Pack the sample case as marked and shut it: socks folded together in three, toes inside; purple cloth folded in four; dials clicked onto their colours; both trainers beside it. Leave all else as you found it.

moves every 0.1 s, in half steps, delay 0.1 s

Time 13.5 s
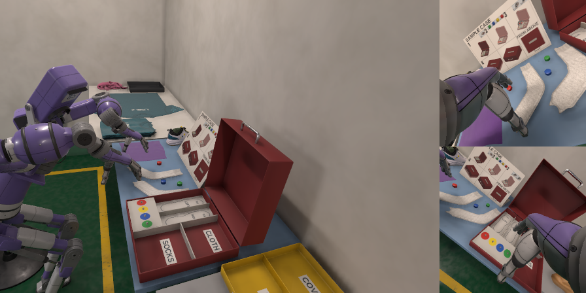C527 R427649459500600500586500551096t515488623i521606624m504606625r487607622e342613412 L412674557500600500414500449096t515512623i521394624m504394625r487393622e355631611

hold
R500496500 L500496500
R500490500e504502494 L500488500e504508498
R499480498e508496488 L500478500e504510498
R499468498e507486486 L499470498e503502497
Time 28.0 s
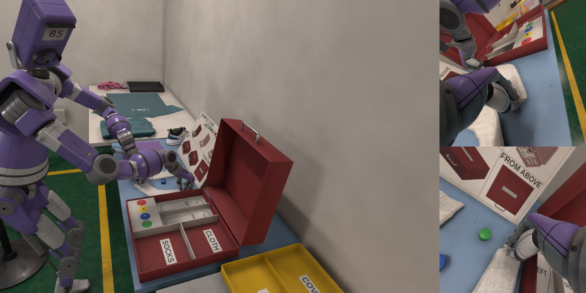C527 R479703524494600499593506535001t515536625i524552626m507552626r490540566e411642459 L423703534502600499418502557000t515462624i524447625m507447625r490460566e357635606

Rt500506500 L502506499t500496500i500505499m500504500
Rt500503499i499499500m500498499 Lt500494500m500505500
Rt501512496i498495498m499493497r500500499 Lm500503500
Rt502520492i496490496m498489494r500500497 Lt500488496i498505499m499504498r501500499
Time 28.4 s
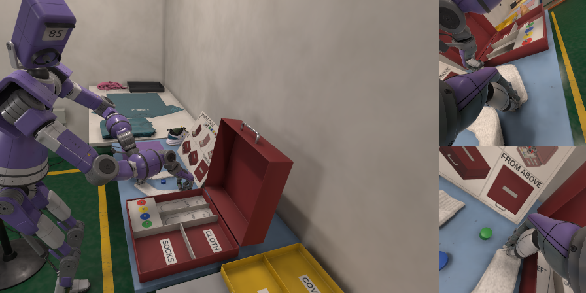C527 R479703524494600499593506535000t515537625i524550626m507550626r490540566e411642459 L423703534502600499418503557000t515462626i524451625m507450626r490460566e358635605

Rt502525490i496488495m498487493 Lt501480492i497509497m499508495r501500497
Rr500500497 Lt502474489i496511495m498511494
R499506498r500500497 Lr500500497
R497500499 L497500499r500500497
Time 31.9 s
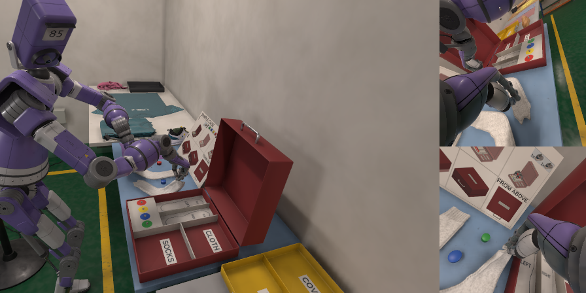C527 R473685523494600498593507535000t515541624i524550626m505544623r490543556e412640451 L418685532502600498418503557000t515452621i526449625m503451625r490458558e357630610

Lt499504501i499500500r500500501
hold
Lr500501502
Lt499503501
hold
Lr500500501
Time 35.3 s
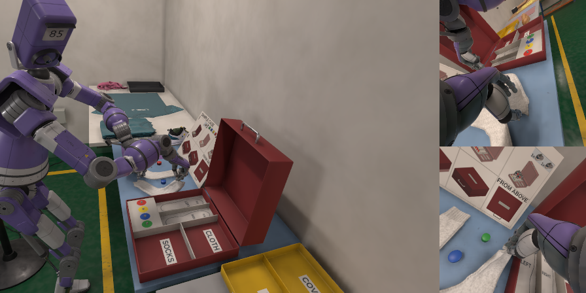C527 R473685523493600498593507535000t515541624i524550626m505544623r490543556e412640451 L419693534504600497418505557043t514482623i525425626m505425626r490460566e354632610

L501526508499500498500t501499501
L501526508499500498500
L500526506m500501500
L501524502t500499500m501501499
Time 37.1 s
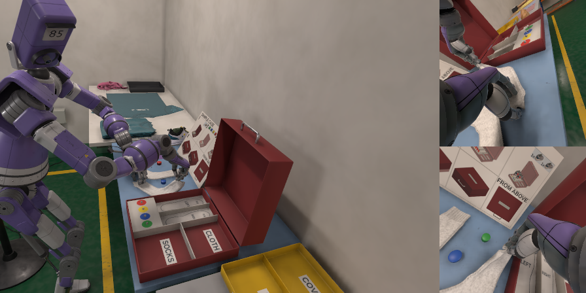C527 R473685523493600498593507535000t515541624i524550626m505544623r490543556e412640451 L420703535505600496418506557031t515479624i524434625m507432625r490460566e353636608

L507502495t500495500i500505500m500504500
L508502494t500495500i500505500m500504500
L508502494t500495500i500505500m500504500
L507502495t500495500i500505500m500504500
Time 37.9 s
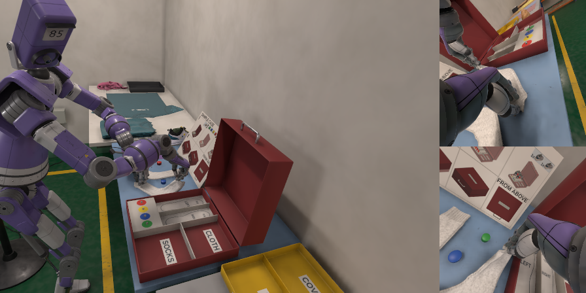C527 R473685523494600498593507535000t515541624i524550626m505544623r490543556e412640451 L423703533505600496418507557010t515469625i524446626m507442625r490460566e356637606

L504504498t500494500i500506499m500505500
Lt500493500m500505500
Lt500493499m500506499
L500504500t500492499m500505500
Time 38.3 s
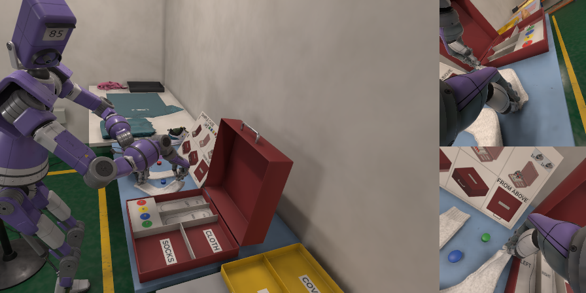C527 R473685523494600498593507535000t515541624i524550626m505544623r490543556e412640451 L424703533505600496418507557000t515464625i524452625m507448625r490460566e356637605

Lt500491499m500505500
Lt500492499
Lt501488496i498505498m499505497r500500499
Lt502480493i497508497m498509495r500500497
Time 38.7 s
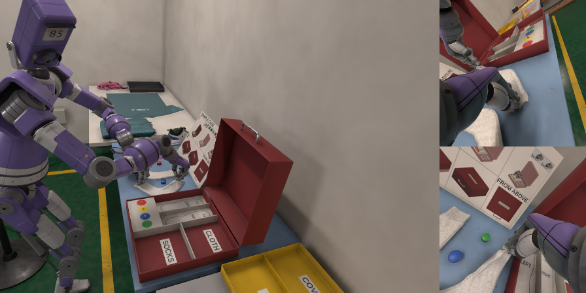C527 R473685523494600498593507535000t515541624i524550626m505544623r490543556e412640451 L424703533506600496418507557000t515463626i524452625m507450627r490460566e356637605

Lt503473489i496511495m498513493
Lr500500497
Lr500500497
Li497506497
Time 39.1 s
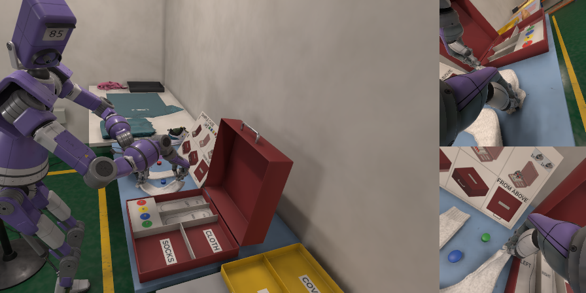C527 R473685523494600498593507535000t515541624i524550626m505544623r490543556e412640451 L424703533506600496418507557000t515459625i523457623m505451626r490460562e356637605

Lr500500497
hold
L498500501r500499497
R501496502 L495478498
R501490502 L490450498501500502500r500499498
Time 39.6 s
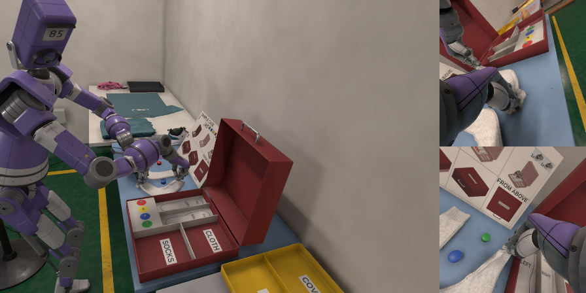C527 R473685523493600498593507535000t515541624i524550626m505544623r490543556e412640451 L423703533506600496418507557000t515458625i524455624m505450627r490459558e356636606

R500482500 L487424495502500504500r500499499
R499480498 L484414494504500505500m500513492
R500482500 L484418492r500499499
R501486502 L487432495502500504500
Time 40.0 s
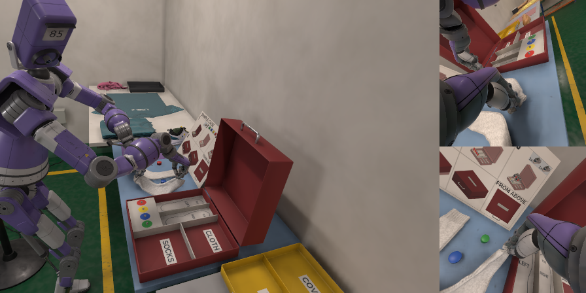C527 R473681523494600498593507535000t515541624i524550626m505544623r490543556e413639451 L420687532504600498418504557000t514457624i524455624m505450627r490458556e357630609

L492462497e511478506
R500498500 L497484499501500502500
hold
hold
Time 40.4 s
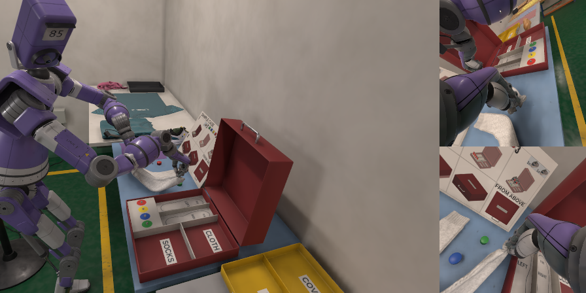C527 R473680523494600498593507536000t515541624i524550626m505544623r490543556e413639451 L419680531502600498418503557000t514457624i524455624m505450627r490457556e359628610

hold
hold
hold
hold
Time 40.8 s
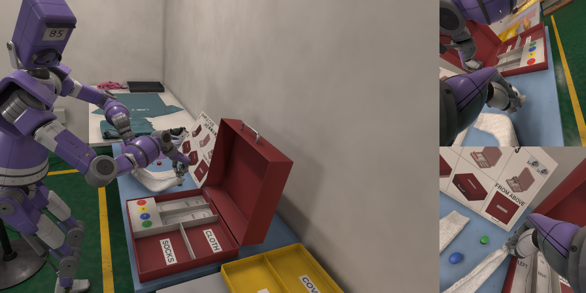C527 R473680523494600498593507535000t515541624i524550626m505544623r490543556e413639451 L419680531502600498418503557000t514457624i524455624m505450627r490457556e359628610

hold
hold
hold
hold
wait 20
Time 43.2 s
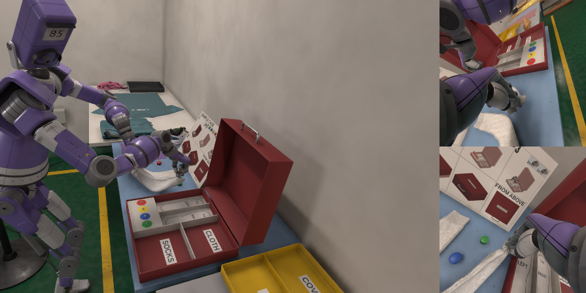C527 R473680523494600498593507535000t515541624i524550626m505544623r490543556e413639451 L419680531502600498418503557000t514457624i524455624m505450627r490457556e359628610

hold
hold
hold
hold
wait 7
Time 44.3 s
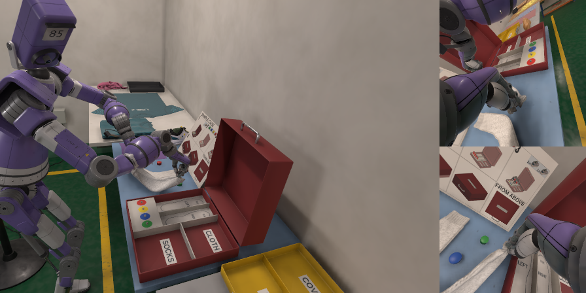C527 R473680523493600498593507535000t515541624i524550626m505544623r490543556e413639451 L419680531502600498418503557000t514457624i524455624m505450627r490457556e359628610

hold
hold
R490500522500498500500 L489500515500496500500
R480500545500496500500 L475502534500492500500
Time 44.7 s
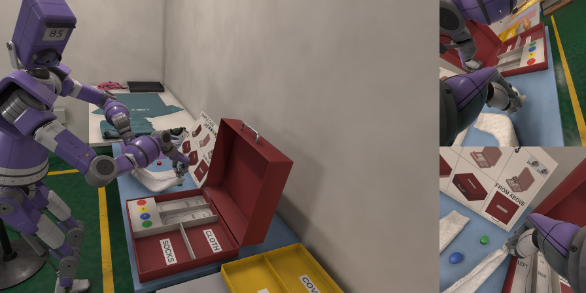C527 R473680523494600498593507535000t515541624i524550626m505544623r490543556e413639451 L419680531502600498418503557000t514457624i524455624m505450627r490457556e359628610

R471502566498496501500e505500543 L463504552500490500500
R468504574498494501500e504498552 L458504561500488500500
R467502577500494500500 L457506563500486500500
R466504579500494500500 L458508565500486500500
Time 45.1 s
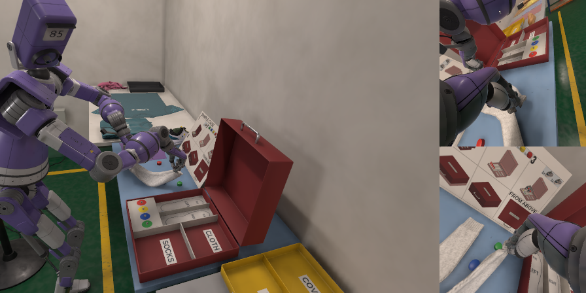C527 R466681539493600498592507539000t515541624i524550626m505544623r490543556e414639463 L410681544503600499413503549000t514457624i524455624m505450627r490457556e345625618

R468514578499494498500 L466520564500488500500
R478522576499494498500 L478530561500492500500
R489534567 L490542554
R499546559 L501550549501498502500
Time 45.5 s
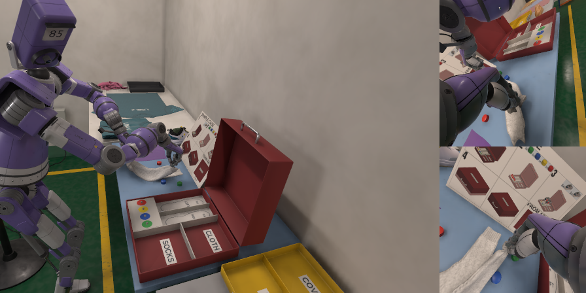C527 R461685555494600496590507543000t515541624i524550626m505544623r490543556e411639476 L405687557503600499410503544000t514457624i524455624m505450627r490457556e333622623

R506554550 L507554543
R508558546 L508552540500500500500
R508552540e491480556 L506546534
R504546535e495474550 L502540532
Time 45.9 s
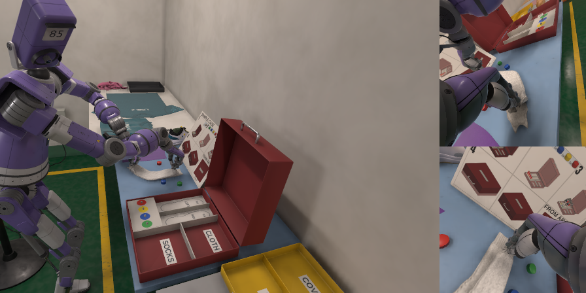C527 R462697564493600496590508543000t515541624i524550626m505544623r490543556e408637489 L406697565502600499410502543000t514457624i524455624m505450627r490457556e331622623

R505532522e497480534 L501528519
R500526511e495490524 L500522511
R500514504e498496510 L501512502
Re499500503
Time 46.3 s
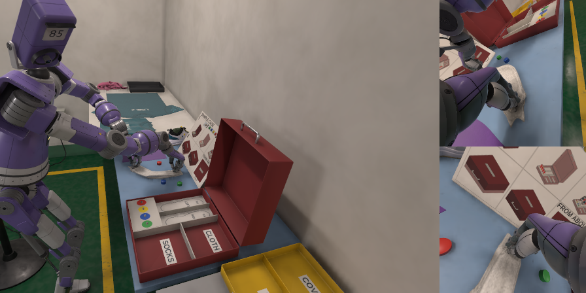C527 R462702568494600497590507543000t515541624i524550626m505544623r490543556e407634495 L407702568503600499410503543000t514457624i524455624m505450627r490457556e331623622

hold
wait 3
R502502499t502517493i497491496m500498498r500500501 L498502501t503483493i497505498m500509494r500500501
R505502502t501502498i500504500m501511502r500499504 L494502502t501499498i500493501m501496497r500501505
R508500503t501486500i501517500m501521502r500499505 L491500504t501516500i501479502m502483499r500502508
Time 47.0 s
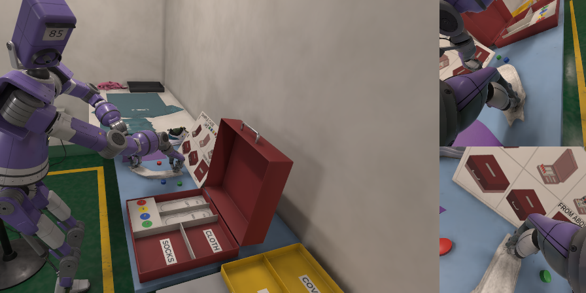C527 R463702568494600497590507543000t515541624i524551626m506545623r490542557e407634495 L406702568502600499410503543000t514457624i524453625m505449626r490457556e331623622

R510500504t500481501i501519500m501524503r500499505 L492500506t501521501i501477501m501481500r500500507
R510500504t500479501i499517499m500522502r500499506 L492500506i500478500m501484501r500501505
R510500504t500491500i499507499m500517500r500499505 L492502506i499484497m500493500r500501503
R510502504i499502500m500513500 L491500504i498490497
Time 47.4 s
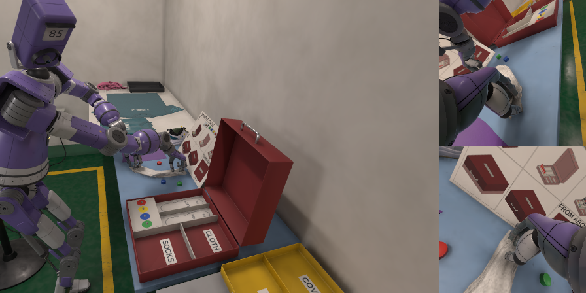C527 R464702568494600497590507543029t515524624i524570626m506567625r490541563e407632498 L405702569503600499410503543029t515475625i524431626m506430626r490459564e329622623

R509502505t500501500m500509501 L491500504
R505500502i500499500 Li500503501
R503502501t500507499i500498499m500501501 Li501506502
R502502499t501514498i500494499m500495500r500500497 Li501506502
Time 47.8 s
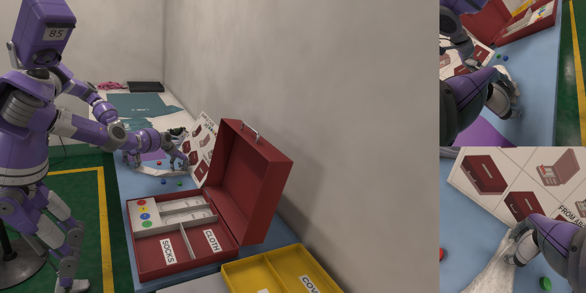C527 R466702569494600497590507543037t515522624i524572626m506576624r490540566e406630501 L403702570502600499410503543038t515478625i523423624m506428625r490460566e328622623

Rt501520495i499491498m500491499
Rm500492499r500500497
Rt500507498r500500497
R500490500t500497502i500500501m500500501r500500497 L500490500
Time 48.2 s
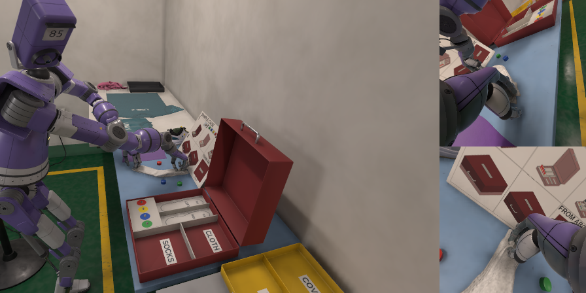C527 R466702569494600497590507543009t516542620i523563623m506567623r490540563e406630501 L403702570502600499410503543035t515478625i523429626m506428625r490460566e328622623

R500474500t499493503i500501501m500502501r500500497 L500474500
R502452499m500501501r500500497e530488468 L500452500
R500434500t499496502i501500501r500501498e541472463 L500434500
R500432500t500497501i501501501m500500501r500501500e539464469 L500432500
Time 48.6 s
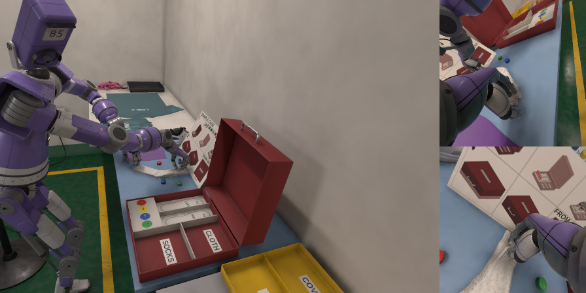C527 R466697569494600497590507543015t515536622i523564624m506568624r490540559e409629497 L403697570503600499410503543035t515478625i523429626m506428625r490460566e327619624

R498442501t500490502i501504501r500500507e530466479 L500444500
R500460500t500488501i500507500m500503501e521476487 L500462500
Rr500499506e509488496 L500484500
hold
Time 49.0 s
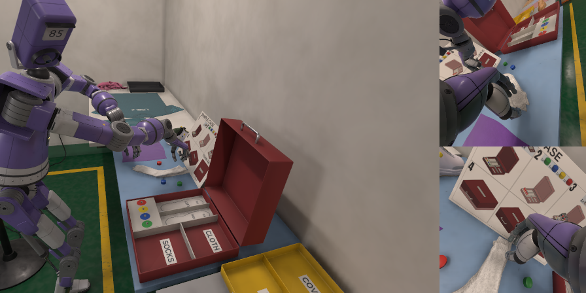C527 R466685569494600497590507543030t515525625i524569625m506570625r490541565e416623492 L403685569503600499410503543035t515478625i523429626m506428625r490460566e326613627

R500500500r500500501
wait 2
R500500500
R501498502
hold
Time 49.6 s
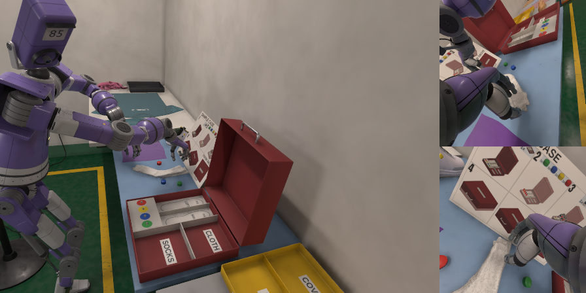C527 R466685569494600497590507543034t515522624i524571625m506571625r490540566e416623492 L403685570502600499410503543035t515478625i523429626m506428625r490460566e326613627

hold
hold
R487514495501488497500e509506475 L506516500499500498500t500505500i500495500m500495500
R473526487503476497500e513518453 L514536498498498496500t500506500i500494500m500494500
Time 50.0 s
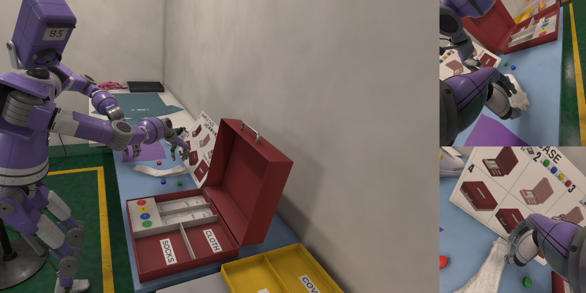C527 R465685570495600497589506545034t515522624i524571625m506571625r490540566e416623491 L403686570503600499410503543037t515479625i524428626m506427625r490460566e326614626

R466536482505468496500e510526442 L521554498498496496500
R465534484505466496500 L526556500498496496500
R465540484504466494500 L520552500498498496500
R469540487503472497500 L513540501498498496500
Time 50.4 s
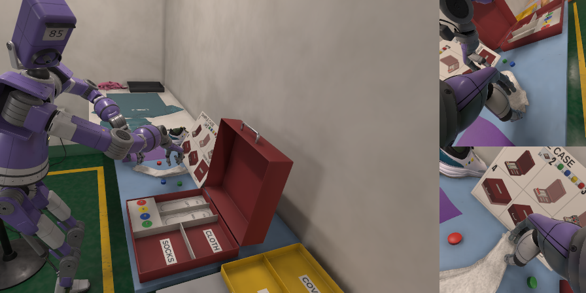C527 R458693566499600499576501565034t515522624i524571625m506571625r490540566e418628480 L408697569505600497409506541046t515484625i524423626m506422625r490460566e329621624

R481540491502482499500 L506526500
R492538497 L502520499
R500532500 L501518502
R500524500 L500518500
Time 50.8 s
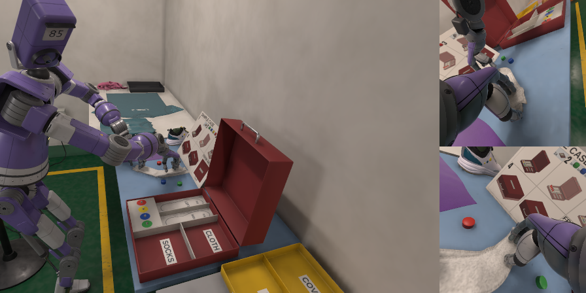C527 R456701565500600500571500571034t515522624i524571625m506571625r490540566e416632479 L409702569506600497409507541046t515484625i524423626m506422625r490460566e330624622

R500512500
L500504500
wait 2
Lt500492500i500505500m500505500
L502504499
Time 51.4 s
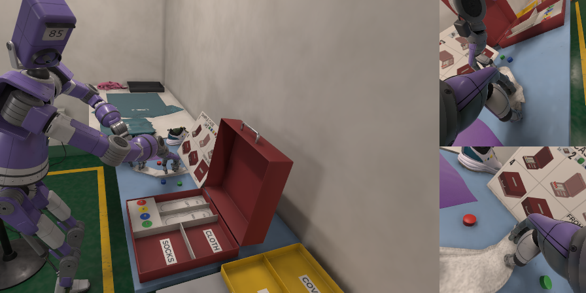C527 R456702565500600500571500571034t515522624i524571625m506571625r490540566e415632479 L409703569506600497409507541047t515484625i524423626m506422625r490460566e330624622

L504504498i500505500m500505500
L506504498t500494500i500506500m500505500
L506504500t501494500i500506500m500505500
L506504500t501494500i500506500m500505500
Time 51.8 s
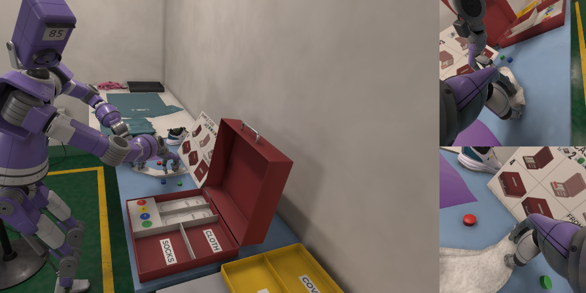C527 R456702565500600500571500571034t515522624i524571625m506571625r490540566e415632479 L410703569506600497409507541033t515478625i524431626m506429626r490460566e331625622

L507504497t500493500i500506500m500506500
L507504497t500493500i500506500m500505500
L509504496t500493500i500506500m500506500
L509504496t500493499i500506500m500506500
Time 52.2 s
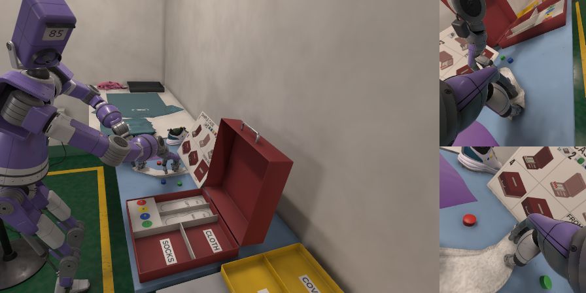C527 R456702565500600500571500571034t515522624i524571625m506571625r490540566e416632479 L411703568506600497409507541019t515471625i524438626m506436625r490460566e332625621

L507504497t500493499i500506500m500505500
L506504498t500493499i500506500m500505500
L506504498i500506500m500505500
L506504498t500495500i500506499m500505500
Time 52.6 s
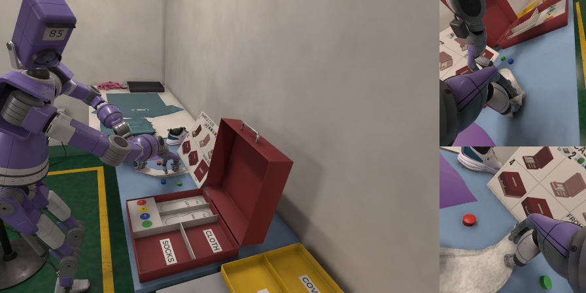C527 R456702565500600500571500571034t515522624i524571625m506571625r490540566e416632479 L413703567507600497409507541005t515464625i524445626m506443625r490460566e334626621

L506504498t501494500i500507499m500505500
L504504498t501493499m500505500
L502506499t501497499m500505500
Lm500506500
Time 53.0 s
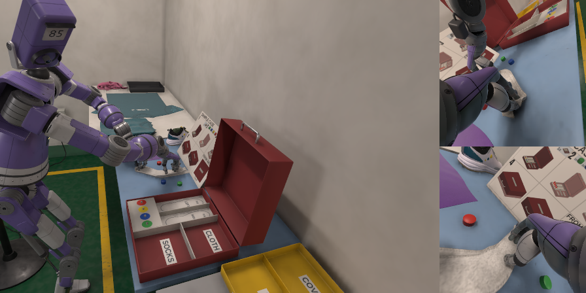C527 R456702565500600500571500571034t515522624i524571625m506571625r490540566e416632479 L414703567507600497409507541000t514464626i525450626m506448626r490460566e335626620

L500504500t501489497i498503499m500503498
Lt502480494i497506498m499505496r500500497
Lt503472490i497510496m499508494
Lt504472489i497511495m499510494r500500497
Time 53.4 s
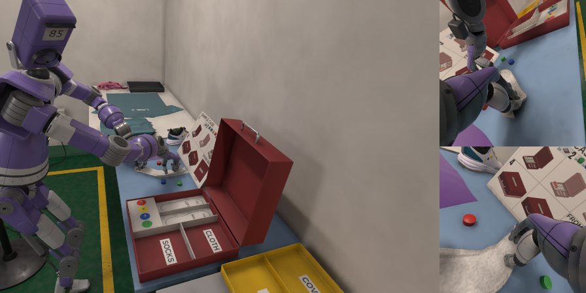C527 R456702565500600500571500571034t515522624i524571625m506571625r490540566e416632479 L414703567507600497409507541000t514464625i523451625m507449625r490460564e335626620

Lr500500497
Lm497511494r500500497
Lr500500497
Lr500499497
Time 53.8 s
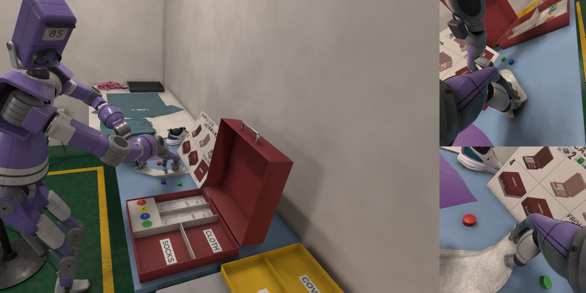C527 R456702565500600500571500571034t515522624i524571625m506571625r490540566e416632479 L414703567507600497409507541000t513462625i524451625m505448625r490460560e335626620

L498504501
R500502500 Lr500499498
R500504500 Lr500499498
R499506498
R494504496 L493502499r500499499
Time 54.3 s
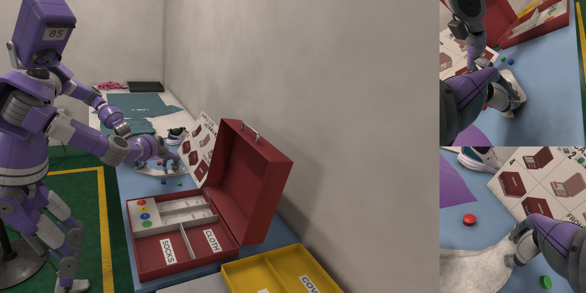C527 R456702565500600500571500571034t515522624i524571625m506571625r490540566e415632479 L414703567507600497409507541000t513462625i524451625m504448625r490458557e335627620

R486504493 L485502495
R481504491 L480504493
R481504491500500500500 L479504491
R481504491 L479504491
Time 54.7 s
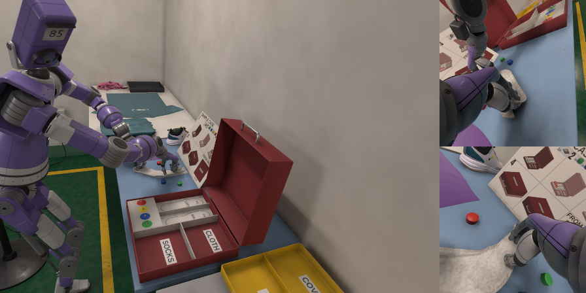C527 R453702563500600500571500571034t515523624i524571625m506571625r490540566e415634476 L412703566507600497409507541000t513462625i524451625m504448625r490457556e332627620

R481504491 L479504491
R478504490 L479504491
R481504491 L479504491
R487504495 L485504495
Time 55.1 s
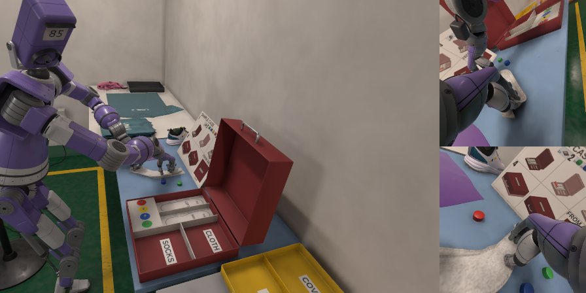C527 R450702562500600500571500571034t515523624i524571625m506571625r490540566e415635473 L408703564507600497409507541000t513462625i524451625m504448625r490457556e330627620

hold
R497504499
L497502499
Ri500499501
hold
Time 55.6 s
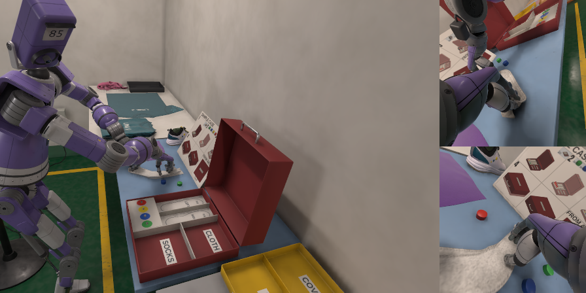C527 R448702561500600500571500571034t515523624i524571626m506571625r490540566e415635472 L406703563507600497409507541000t513462625i524451625m504448625r490457556e329627620

Rt500499500i500499500
hold
R497500499
R497482499
R499458498 L500500500
R506432482 L504480500501496502500
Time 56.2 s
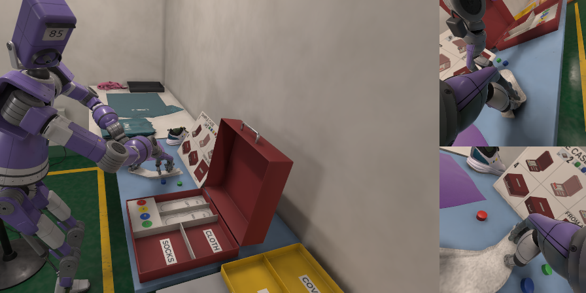C527 R448698561500600500571500571034t515522624i524571626m506571625r490540566e416634471 L406703563507600497409507541000t513462625i524451625m504448625r490457556e329627620

R511420463500502500500i500501500 L513458499502490504500
R515426437e525464431 L525452498502486510500
R517442421e521466420 L533462495506488519500
R521448409498502501500e513466412 L542472491507488527500
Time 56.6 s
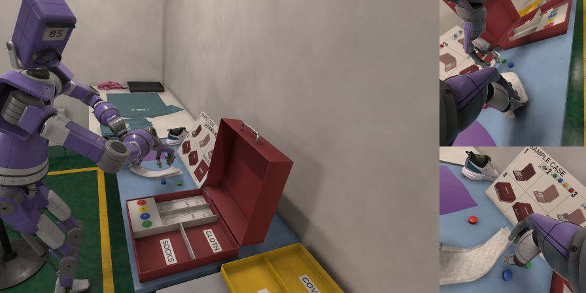C527 R451683549501600500572499570035t515522624i524571626m506571625r490540566e421627458 L411694563499600499406500533000t513462625i524451625m504448625r490457556e335626621

R521452409e505468413 L546482490509488533500
R522450408501502502500e501466413 L548488491510488535500
R519452412501502502500e497466419 L546494492510488535500
R517458426 L546500492510488535500
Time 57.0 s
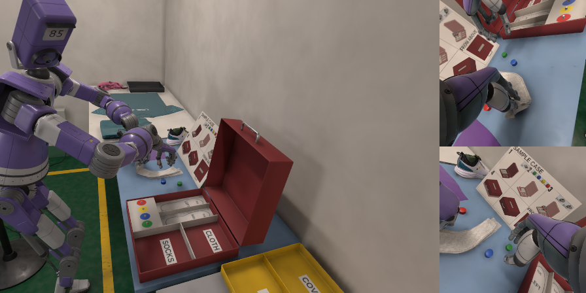C527 R455673531500600501573499569035t515522624i524572626m506571625r490540566e421621439 L419692561475597505406475524000t513462625i524452625m504448625r490457556e353626614

R513468443498502501500 L546504492510488535500
R510482466 L546512492513490536500
L546516492514490533500
L546520492514490533500
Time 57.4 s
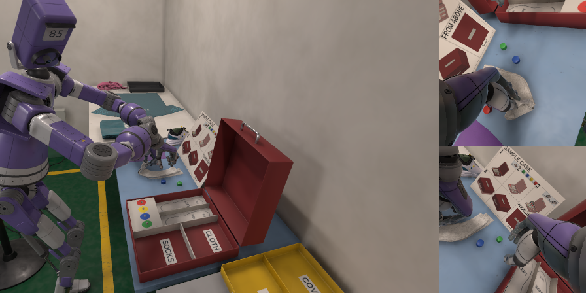C527 R457669523500600500573500568035t515522624i524572626m506571625r490540566e420617433 L428693560450586509415450514000t513462625i524452625m504449625r490457556e371627602

L544522492514490533500
L542526491510492530500
L536530494509496527500
L521522498506500515500
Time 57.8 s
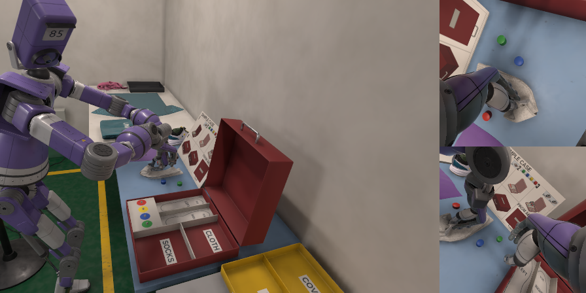C527 R457669523500600500573500568035t515522624i524572626m506571625r490540566e420617433 L436698558432572512428431505000t513462625i524452625m504449625r490457556e385626582

hold
L502502504502500499500
hold
hold
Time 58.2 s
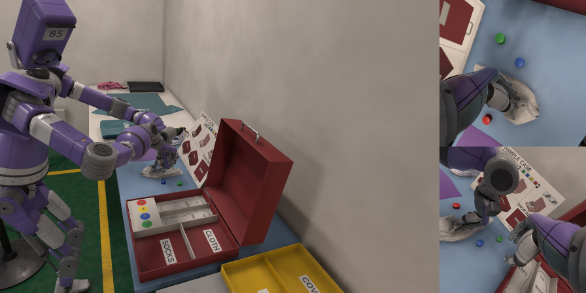C527 R457669523500600500573500568035t515522624i524572626m506571625r490540566e421617433 L437699558430570513430429504000t513462625i524452625m504449625r490457556e387626579

hold
hold
R500498500t500497500i500503500m500503500 Lt504477491i497508497m501509495
L502500499t503492497i499496501m502497499r500501503
R500496500t500498500 L504498498t502511500i501483502m502483501r500501506
